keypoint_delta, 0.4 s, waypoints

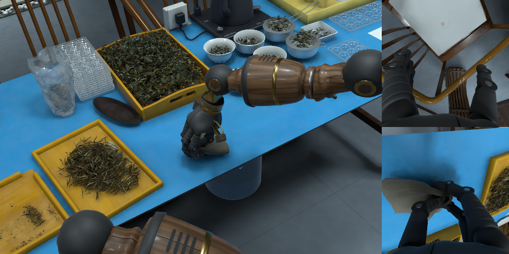R -55 879 914, -34 94 -6, -82 -32 -48, 0, tips 0 -1 143, 23 -11 139, 0 15 150, -23 -11 139. L -173 733 360, 0 100 0, 25 0 97, 126, tips 0 76 145, 23 -74 147, 0 -74 147, -23 -74 147. Camera 908, -5 66 75, 100 7 0

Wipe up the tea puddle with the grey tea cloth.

R535503488t500525482i500500499m500471487r500498499 L500500500
